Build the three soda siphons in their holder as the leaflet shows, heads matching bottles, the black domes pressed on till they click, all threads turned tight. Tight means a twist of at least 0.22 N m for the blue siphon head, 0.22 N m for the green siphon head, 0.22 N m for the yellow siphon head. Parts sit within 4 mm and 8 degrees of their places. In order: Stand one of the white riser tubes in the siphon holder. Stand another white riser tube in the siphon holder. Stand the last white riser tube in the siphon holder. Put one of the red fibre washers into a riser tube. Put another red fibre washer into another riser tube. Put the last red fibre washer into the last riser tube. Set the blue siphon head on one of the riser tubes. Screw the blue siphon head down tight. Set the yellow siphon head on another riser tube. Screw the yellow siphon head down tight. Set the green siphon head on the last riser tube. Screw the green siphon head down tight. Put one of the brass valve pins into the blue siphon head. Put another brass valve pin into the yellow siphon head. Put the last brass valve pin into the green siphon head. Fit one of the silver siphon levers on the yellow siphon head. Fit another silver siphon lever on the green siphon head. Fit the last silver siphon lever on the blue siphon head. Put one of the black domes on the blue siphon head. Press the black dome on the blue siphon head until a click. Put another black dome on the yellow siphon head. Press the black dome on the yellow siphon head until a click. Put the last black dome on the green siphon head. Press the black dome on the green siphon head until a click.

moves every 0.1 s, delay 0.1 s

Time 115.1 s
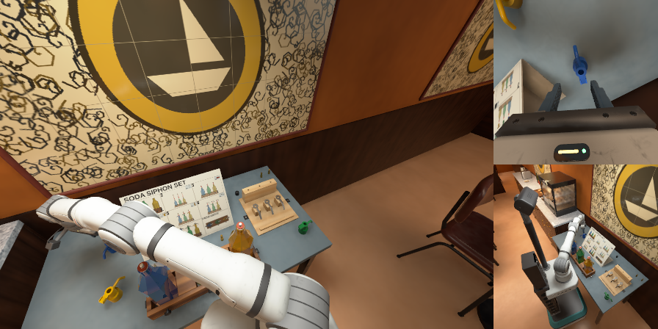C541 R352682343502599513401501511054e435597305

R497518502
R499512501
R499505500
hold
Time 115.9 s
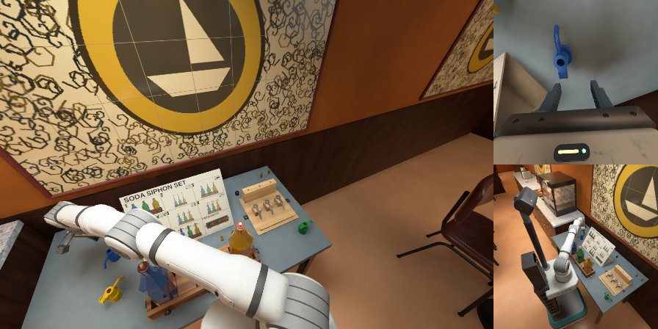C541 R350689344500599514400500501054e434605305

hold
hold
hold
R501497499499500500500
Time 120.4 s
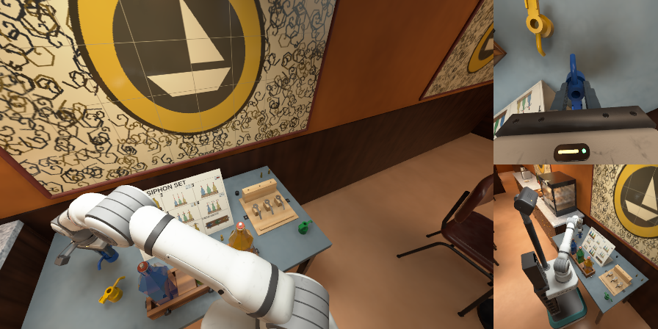C541 R366685327499600500401499514027e441577301

R535461485500519499500
R535461484500519499500
R534461485499519499500
R534460485499520500500
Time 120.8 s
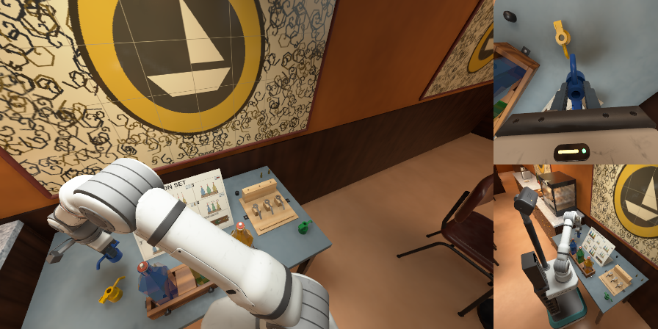C541 R380669321500600500409499541027e453556296

R534461485500520500500
R534461484500519499500
R534461484499519499500
R534461485499519500500
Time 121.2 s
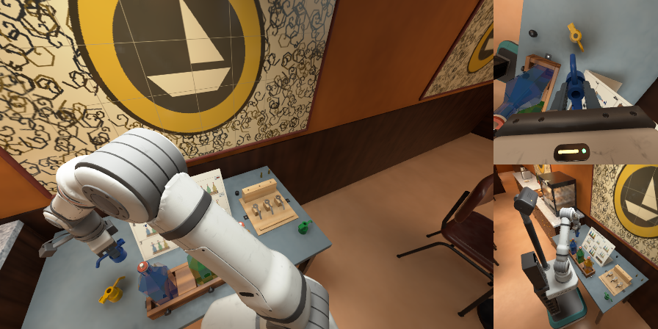C541 R394652314500600500424499565027e468540291

R533462486500518500500
R531465486500517499500
R525471488500515499500
R520477491499512499500
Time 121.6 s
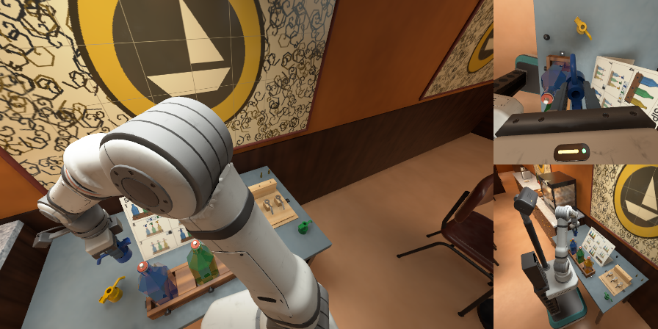C541 R408636308499600500444499583027e484529285

R513486494499508500500
R508494497500504500500
R504499498500502500500
R501500499
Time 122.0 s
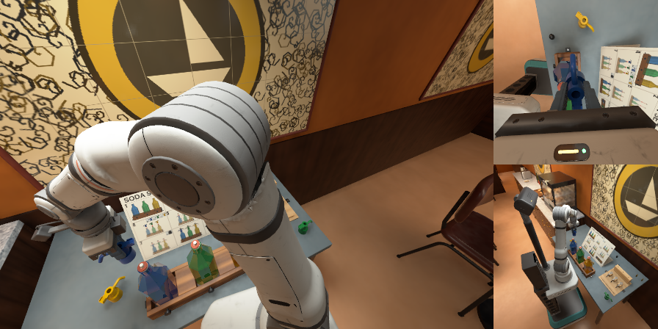C541 R415630305500600500455500589027e492525282

hold
hold
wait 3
R505501498
R511501495
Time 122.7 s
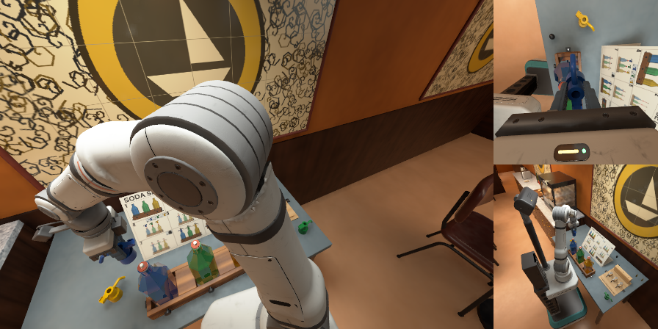C541 R415630305500600500455500589027e493525282

R518500492
R521501490
R519504491
R513507494500501499500
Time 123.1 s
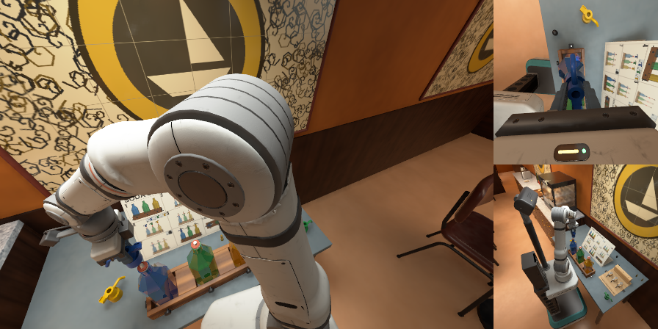C541 R421631302500600500455500590027e498523280

R506511497
R502512499
R500509500
R500504500
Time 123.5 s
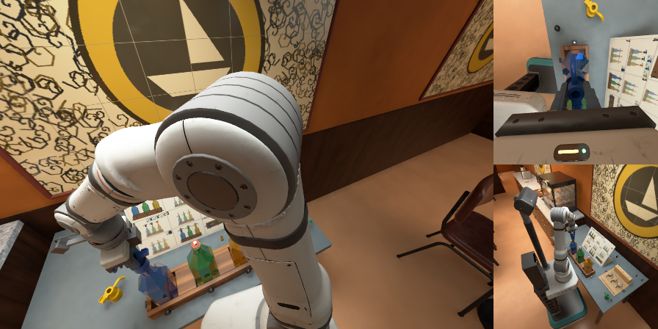C541 R425635301501600500456500590027e499523280

hold
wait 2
R500500500
R500502500
R500503501
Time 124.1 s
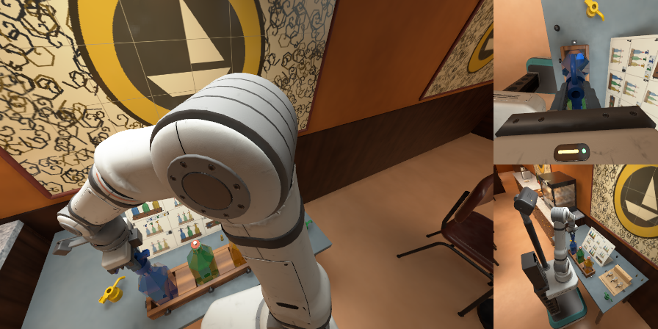C541 R425636301500600500456500590027e498523280

hold
R500500501
R499500500
R499500499
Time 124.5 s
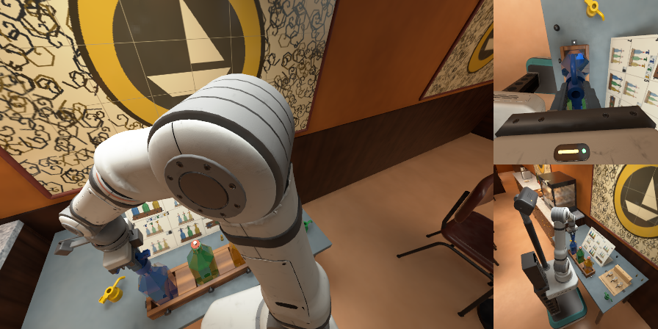C541 R425637301501600500456500590027e497523280

R499500498
R500500498500500501500
R501500499
hold
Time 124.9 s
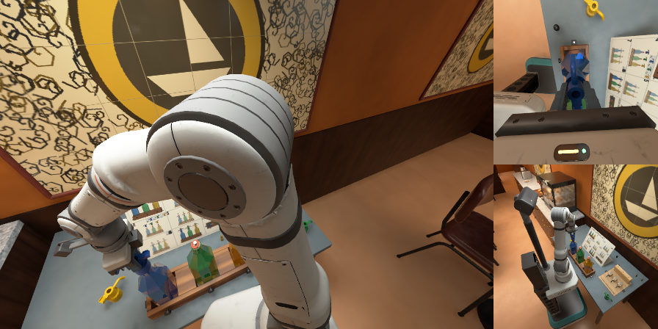C541 R425637300500600501456500590027e497523280

R502500500
hold
R501500501
R500500502
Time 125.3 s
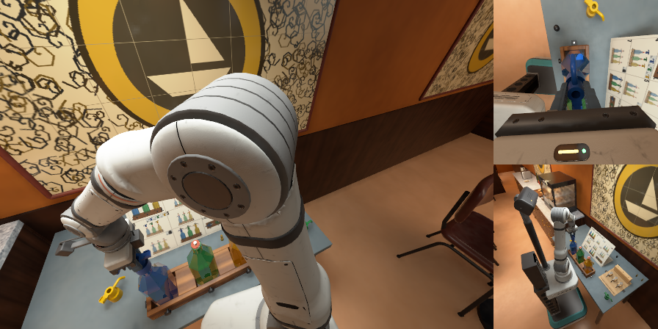C541 R425637301500600500456500590027e498523280

R499500502
R499500501
R499502499
R500503499
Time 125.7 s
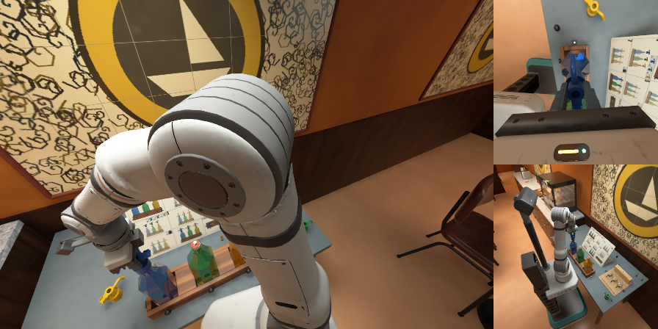C541 R425637301500600499456501590027e497523280

R500504499
R500504500
R500504500
hold
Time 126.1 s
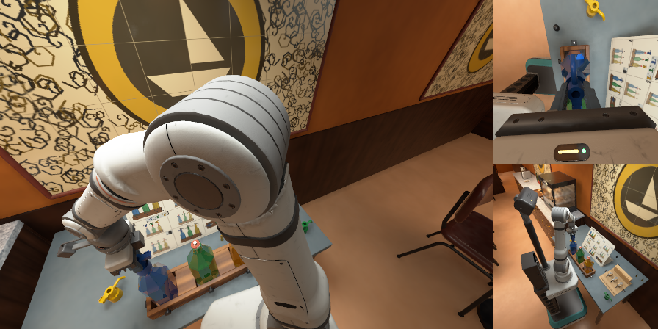C541 R425639301500600500456500590027e496524280

R500502500
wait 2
R500502500500510500500
R500502500500522500500
R500502500500534501500
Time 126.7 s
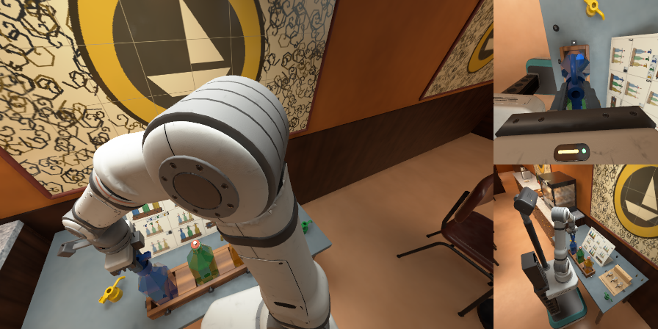C541 R425639301500600500461500592027e496524280

R500502500500542501500
R500502500500546501500
R500502500500547501500
R501502500500547501500
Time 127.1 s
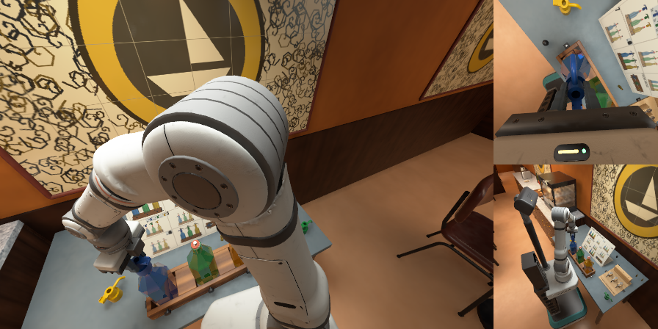C541 R425639301500600500516500599027e496524280

R501502500500546501500
R501502499500539501500
R500502499500530501540
R500502499500517501540
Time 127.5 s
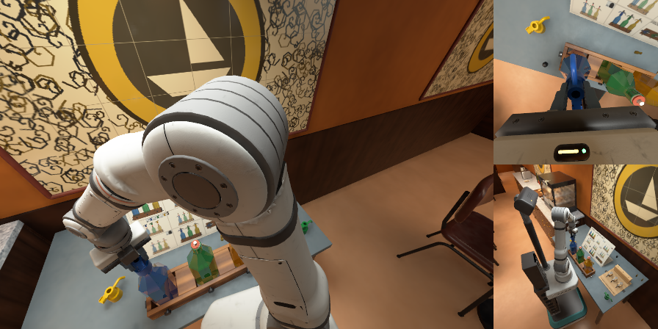C541 R425639301501600500571499570027e496524280

R500502499500506501540
R500500500500501501540
R500500500500500500539
R500500500
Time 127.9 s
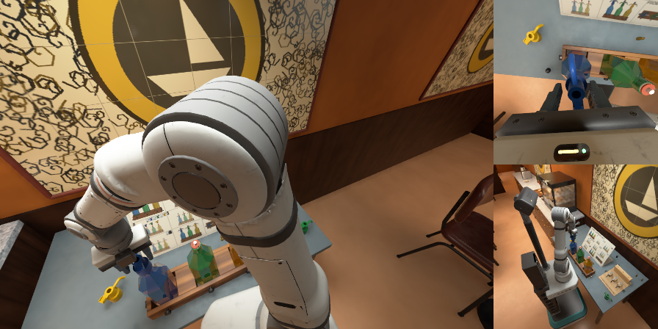C541 R425640301500600500581500559055e496524280

hold
hold
hold
hold
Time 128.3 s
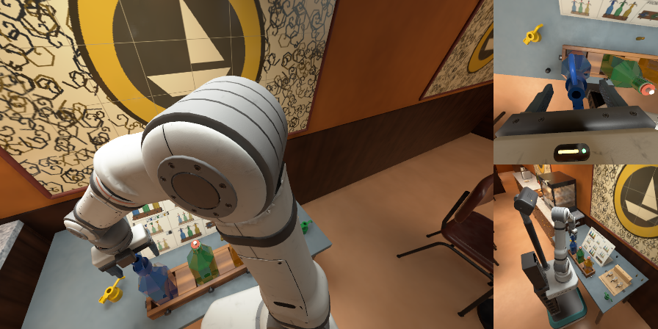C541 R425640301500600500581500559085e496524280

hold
hold
R495499511500487500500
R490499523500473500500
R487500533500462500500
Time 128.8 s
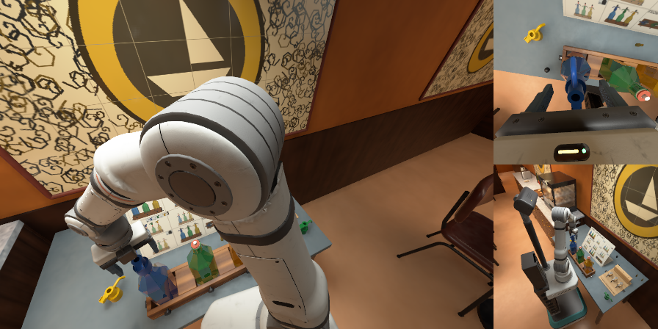C541 R424639304500600500573500569085e495524281

R488500536500457500500
R494500534500454500500
R500500530501454500500
R506500521501454500500
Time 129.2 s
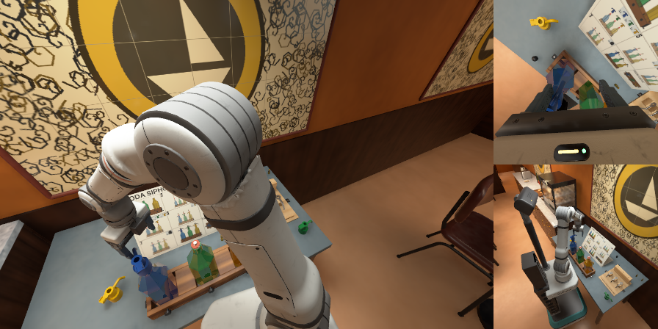C541 R420640318500600499519501598085e490527287

R511500509501453499500
R514500493501453500500
R514500481501457500500
R514500473500472500500
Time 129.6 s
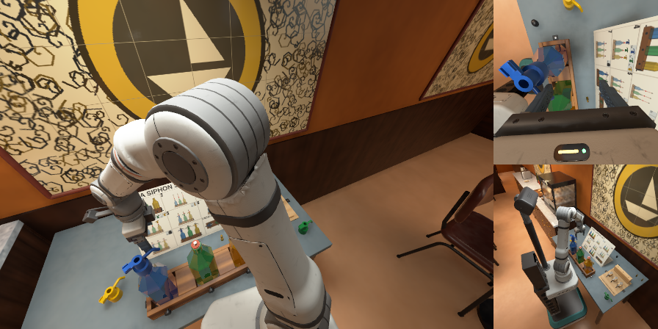C541 R425640320500600500453500588085e492526288

R511500470
R504500469
R494500469
R482500473
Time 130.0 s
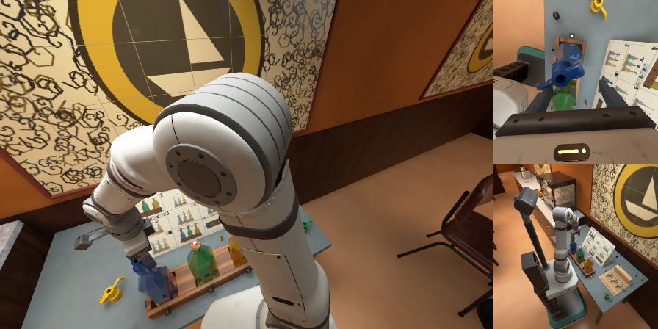C541 R427640307500600500439500579085e497524283

R474500480
R470500491
R469500501
R471501513
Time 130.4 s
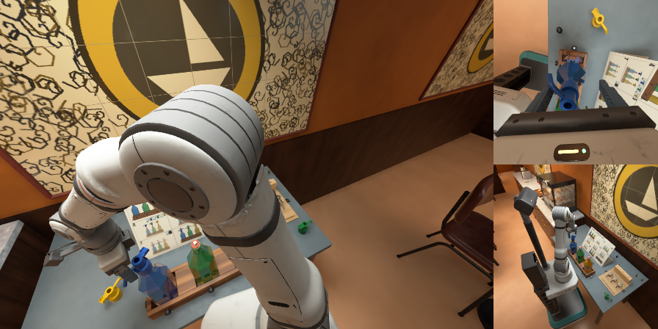C541 R417640301500600500439500579085e491526281

R476501522
R486500529
R496500531
R508500531
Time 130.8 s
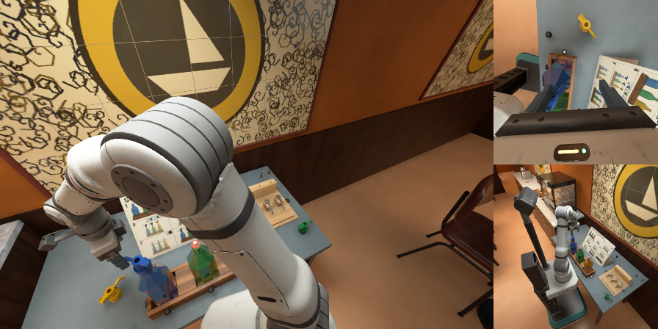C541 R409640310500600499440501580085e483530286

R518500527
R526500519
R531500509
R532500497
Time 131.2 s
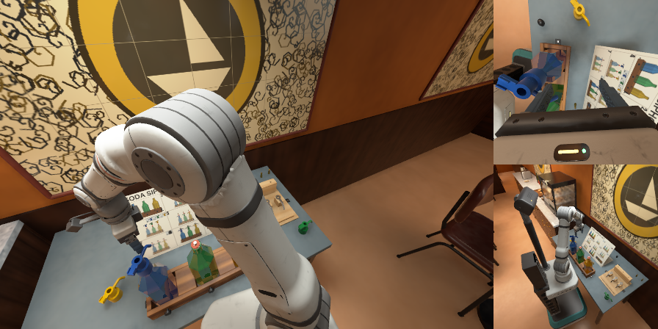C541 R416640320500600499440500580085e486529289

R529500487
R522500477
R514500471
R503500468
